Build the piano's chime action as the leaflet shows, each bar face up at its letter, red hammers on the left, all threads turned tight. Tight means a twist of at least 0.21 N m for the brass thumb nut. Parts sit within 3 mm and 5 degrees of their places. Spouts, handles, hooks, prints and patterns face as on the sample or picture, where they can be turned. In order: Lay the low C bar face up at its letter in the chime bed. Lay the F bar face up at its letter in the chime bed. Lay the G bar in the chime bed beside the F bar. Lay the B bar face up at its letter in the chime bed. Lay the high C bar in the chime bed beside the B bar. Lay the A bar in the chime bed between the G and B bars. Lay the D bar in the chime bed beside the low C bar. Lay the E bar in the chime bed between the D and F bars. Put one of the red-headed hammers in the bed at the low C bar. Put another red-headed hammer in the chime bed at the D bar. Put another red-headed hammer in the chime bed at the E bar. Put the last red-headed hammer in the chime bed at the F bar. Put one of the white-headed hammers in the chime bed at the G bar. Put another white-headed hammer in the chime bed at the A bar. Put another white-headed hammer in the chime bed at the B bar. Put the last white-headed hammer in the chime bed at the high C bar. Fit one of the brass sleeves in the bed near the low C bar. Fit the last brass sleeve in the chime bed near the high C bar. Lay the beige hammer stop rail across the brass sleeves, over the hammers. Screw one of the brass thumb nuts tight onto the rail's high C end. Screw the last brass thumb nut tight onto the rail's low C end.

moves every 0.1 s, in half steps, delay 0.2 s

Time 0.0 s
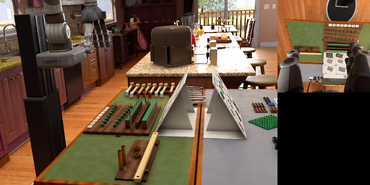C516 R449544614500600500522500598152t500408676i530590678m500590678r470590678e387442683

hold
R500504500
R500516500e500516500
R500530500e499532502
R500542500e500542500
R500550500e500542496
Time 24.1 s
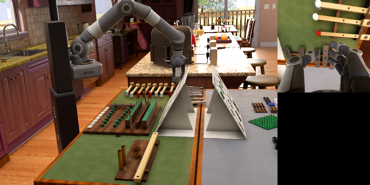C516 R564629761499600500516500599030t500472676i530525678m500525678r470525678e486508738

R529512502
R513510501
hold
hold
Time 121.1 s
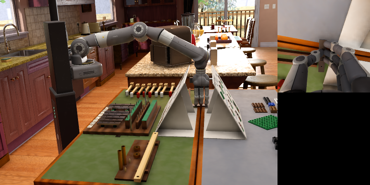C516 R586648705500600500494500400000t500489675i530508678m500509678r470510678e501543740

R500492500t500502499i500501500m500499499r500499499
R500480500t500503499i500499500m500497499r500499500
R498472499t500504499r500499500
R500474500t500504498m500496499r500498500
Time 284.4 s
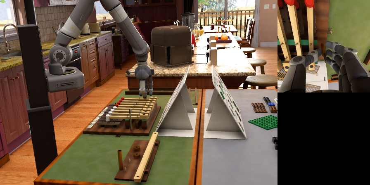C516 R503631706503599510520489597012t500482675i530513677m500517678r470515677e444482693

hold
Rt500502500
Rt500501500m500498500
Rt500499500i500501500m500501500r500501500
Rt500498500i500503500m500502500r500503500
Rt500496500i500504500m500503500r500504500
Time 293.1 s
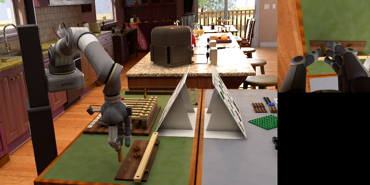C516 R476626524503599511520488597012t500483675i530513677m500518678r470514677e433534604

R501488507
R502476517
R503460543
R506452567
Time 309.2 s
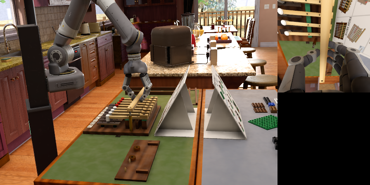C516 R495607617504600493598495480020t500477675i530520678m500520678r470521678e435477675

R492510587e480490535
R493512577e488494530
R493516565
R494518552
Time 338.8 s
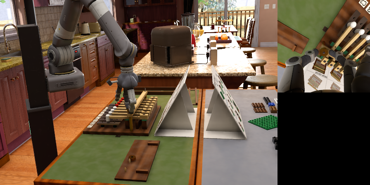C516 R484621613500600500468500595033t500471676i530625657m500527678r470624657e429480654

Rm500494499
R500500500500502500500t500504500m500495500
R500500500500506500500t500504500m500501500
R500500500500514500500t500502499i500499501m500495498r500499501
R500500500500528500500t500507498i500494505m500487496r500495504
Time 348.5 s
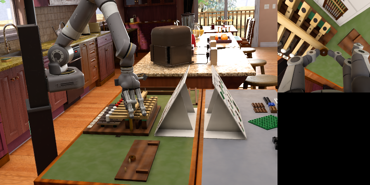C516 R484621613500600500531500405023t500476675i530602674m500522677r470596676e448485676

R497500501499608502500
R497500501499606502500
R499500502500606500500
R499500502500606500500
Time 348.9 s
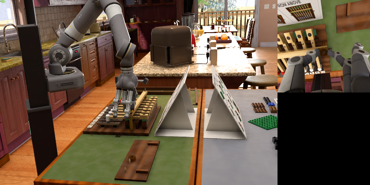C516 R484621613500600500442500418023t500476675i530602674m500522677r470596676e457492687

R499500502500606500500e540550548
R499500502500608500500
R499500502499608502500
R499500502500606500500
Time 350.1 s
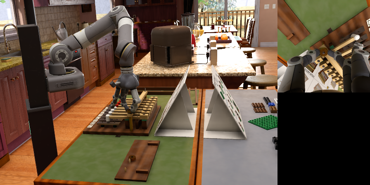C516 R484621613500600500435500576023t500476675i530602674m500522677r470596676e473517705

R500500500500490500500t500503499i500502499m500495499
R500498500500472500500t500499500i500501500m500501500r500501500
R500498500500452500500t500498500i500499500m500502500r500501500
R500498500500426500500t500497500m500503500
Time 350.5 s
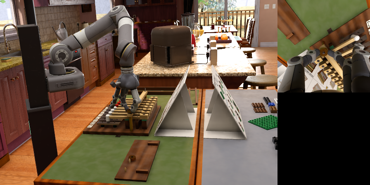C516 R484621613500600500432500574024t500475675i530603674m500523678r470595676e473516705

R500498500500406500500i500497502
R500498500500396500500t500498500i500501500r500505497
R498498499500394500500i500510494r500513493
R500500500500394500500t500499500i500511493m500501500r500517490
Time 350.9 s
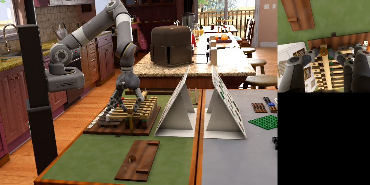C516 R484621613500600500404500529030t500472676i530602674m500526678r470596676e469507700

R499500502500396500500t500499500i500515489r500516490
R500498500500396500500i500509493m500501500r500513490
R500498500500396500500i500507494r500511491
R500500500500396500500i500508493
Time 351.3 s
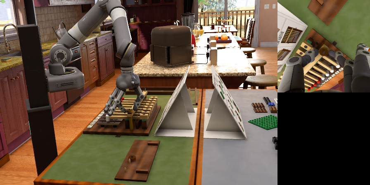C516 R484621613500600500418500442033t500471676i530614666m500527678r470615665e458494689

R499500502500396500500i500507494r500505496
R500500500500396500500
R498498499502396501500i500503498r500501499
R500498500502394501500
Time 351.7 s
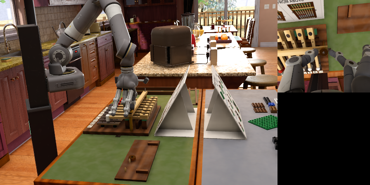C516 R484621613500600499485499401033t500471676i530623658m500527678r470624657e451487680

R500500500501394498500
R499500502501396498500r500502498
R498500499500396500500
R500500500500396500500
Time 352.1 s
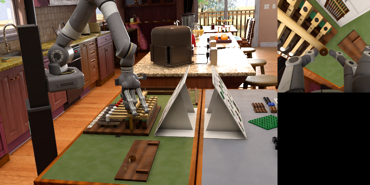C516 R484621613500600500554500416033t500471676i530624658m500527678r470622659e446484674

R500500500500396500500
R500498500500396500500
R500498500500396500500i500502498
R500500500500396500500
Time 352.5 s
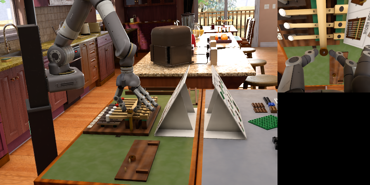C516 R484621613500600500600500490033t500471676i530623658m500527678r470622659e439481666

R500500500500394500500
R500500500500394500500
R500500500500396500500e487498481
R500502500500396500500
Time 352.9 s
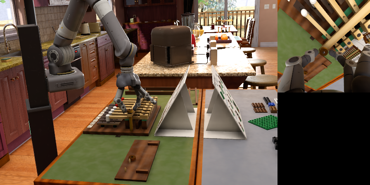C516 R484621613500600500582500557033t500471676i530623659m500527678r470622659e435480661

R500502500500396500500
R498502499500396500500
R498500499500402500500
R500500500500440500500
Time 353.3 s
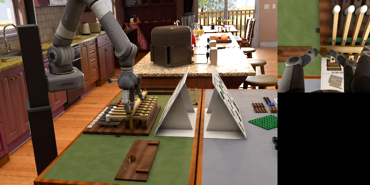C516 R484621613500600500515500599033t500471676i530623659m500527678r470622659e432480657

R502500501500480500500
hold
hold
Rt500504500i500502498m500496500
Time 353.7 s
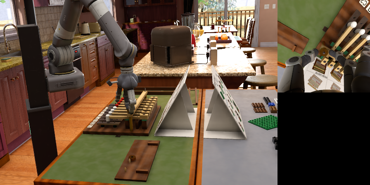C516 R484621613500600500468500595033t500471676i530623659m500527678r470622659e429480653

Rt500505500m500495500
R500500500500504500500m500495500
R500500500500506500500t500505500m500495500
R500500500500514500500t500502499i500502498m500495498r500502498
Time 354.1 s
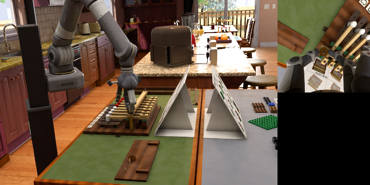C516 R484621613500600500469500595027t500474676i530622659m500524678r470622659e430480653

R500500500500528500500t500507497i500499500m500487495r500499501
R500500500500560500500t500512495i500496504m500480492r500495504
R498500499500590500500t500513495i500493505m500480492r500492506
R500500500500606500500i500493505m500480492r500491507
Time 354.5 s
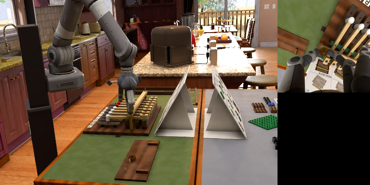C516 R484621613500600500487500599024t500475675i530619662m500523678r470621661e430480654

R500500500500608500500t500512496i500492506r500492506
R500498500500608500500i500492505r500492505
R500498500500608500500i500493504r500495503
R500500500500608500500i500496502r500496503
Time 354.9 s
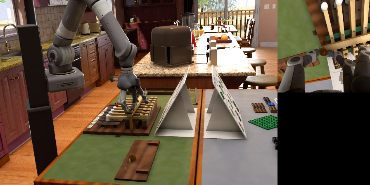C516 R484621613500600500569500572023t500476675i530609669m500522678r470609669e435480660

R500500500500606500500i500494503r500494503
R500498500500606500500i500493503r500496502e523506532
R500498500500606500500i500494503r500501499
R500500500500608500500i500494503
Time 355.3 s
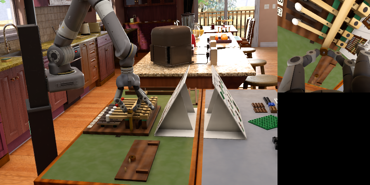C516 R484621613500600500600500509023t500476675i530603673m500522678r470603673e438481664

R500498500500608500500
R500498500500606500500
R499500502500606500500
R499498502500608500500
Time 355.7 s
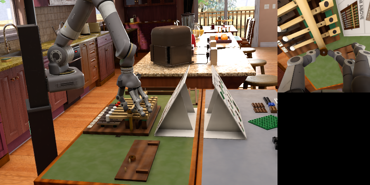C516 R484621613500600500574500433023t500476675i530596676m500522678r470602674e444483671

R500500500500608500500
R500500500500606500500e534524542
R499498502500606500500
R499498502499608502500
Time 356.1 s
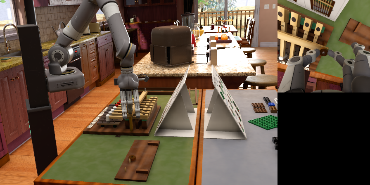C516 R484621613500600500491500400023t500476675i530596676m500522678r470603674e452488680

R500500500499608502500
R500500500500606500500
R499498502500606500500
R499498502500608500500
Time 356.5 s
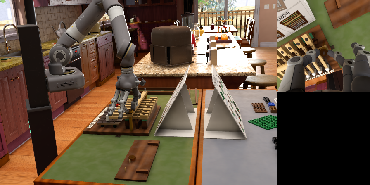C516 R484621613500600500427500432023t500476675i530596676m500522678r470603674e458493688

R500500500499606502500
R500500500499606502500
R500498500500608500500
R500498500500608500500
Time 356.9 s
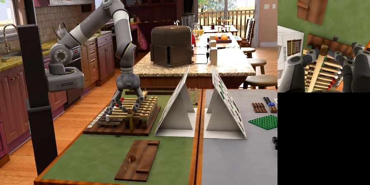C516 R484621613500600500401500517023t500476675i530596676m500522678r470603674e467506699

R500498500500600500500
R500498500500562500500
hold
hold
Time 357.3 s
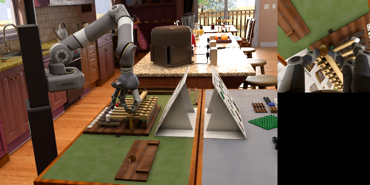C516 R484621613500600500434500575023t500476675i530596676m500522678r470603674e473516705

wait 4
R500496500
hold
hold
R500496500500498500500t500509497i500499500m500485495r500504497
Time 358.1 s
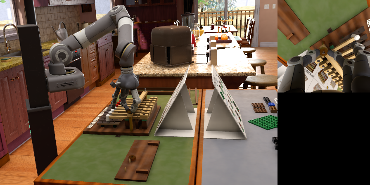C516 R484621613500600500435500576023t500476675i530596676m500522678r470603674e473516705

R500496500500492500500t500503499m500495498r500502499
R500496500500474500500t500499500i500501500m500501500r500501500
R498496499500452500500t500498500i500501500m500502500
R497496501500426500500t500497500m500502500
R499498502500404500500t500497500r500499500
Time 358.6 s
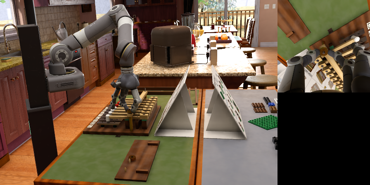C516 R484621613500600500428500569025t500475675i530595676m500524678r470603674e472515704

R500498500500396500500i500505497m500502500r500504498
R500498500500394500500i500515492r500512492
R500500500500394500500t500499500i500517490r500515490
R500500500500396500500i500516490m500501500r500511492
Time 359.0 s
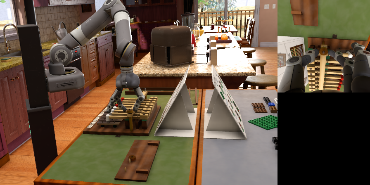C516 R484620613500600500400500499031t500472675i530598675m500526678r470604672e464501695

R500500500500396500500i500513490r500509492
R500498500500396500500i500511491
R500498500500396500500t500499501r500505496
R499500502500394500500i500504496r500504497
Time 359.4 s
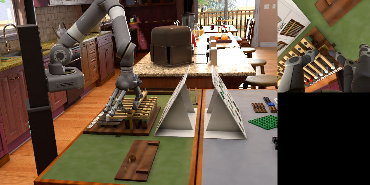C516 R484621613500600500425500434033t500471675i530617664m500527678r470616664e458494689

R499500502500396500500t500499500i500502498r500505496
R500500500500396500500r500505495
R500500500500396500500r500505496
R498498499500396500500r500504496
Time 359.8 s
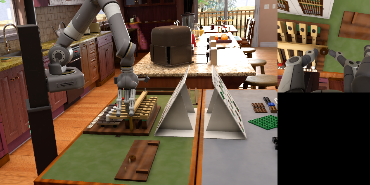C516 R484621613500600500506500400034t500470676i530624657m500527678r470621661e449486678

R498498499502396501500i500501500
R500500500502394501500r500505496
R500500500501394498500r500503497
R500500500501396498500r500503497e480492475
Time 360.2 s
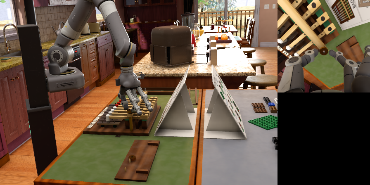C516 R484620613500600500569500428034t500470676i530625657m500527678r470621660e444483672

R500498500500396500500
R500500500500396500500
R500500500500396500500
R498500499500396500500
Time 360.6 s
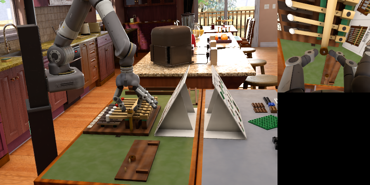C516 R484620613500600500599500511034t500470676i530625657m500527678r470624657e438481665

R500500500500394500500
R500500500500396500500
R500500500500396500500
R500502500500394500500
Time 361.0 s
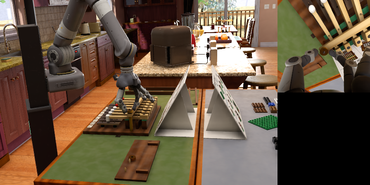C516 R484621613500600500569500573034t500470676i530625657m500527678r470625657e434480660

R500502500500396500500
R500502500500404500500
R500500500500440500500
hold
